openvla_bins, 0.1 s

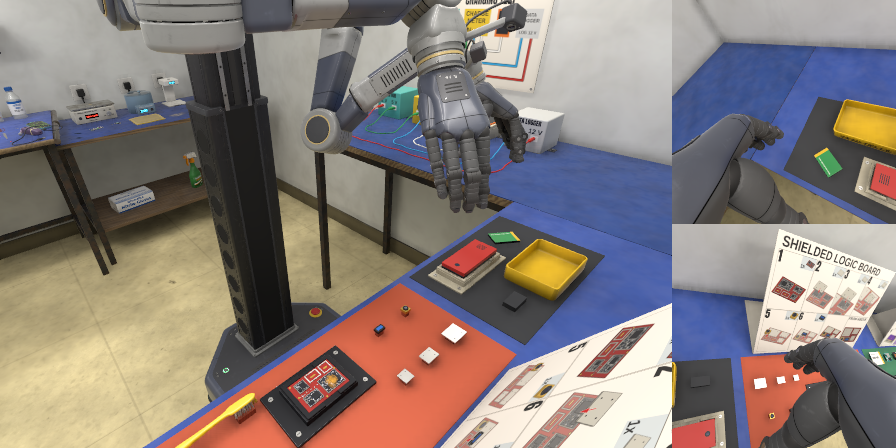R 171 -65 522, 14 78 61, 8 61 -79, 96, tips 15 -12 123, 21 106 124, 4 106 125, -13 107 122, -28 104 102. L 306 -139 762, -8 96 26, -100 -7 -4, 96, tips 15 12 123, 21 -106 124, 4 -106 125, -13 -107 122, -28 -104 102. Base. Camera 1248, -3 -86 -51

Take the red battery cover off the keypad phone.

128 128 128 128 128 128 255 128 128 128 128 128 128 128 128 128 128 128 128 128 128 128 128 128 128 128 128 128 255 128 128 128 128 128 128 128 128 128 128 128 128 128 128 128 131 135 126
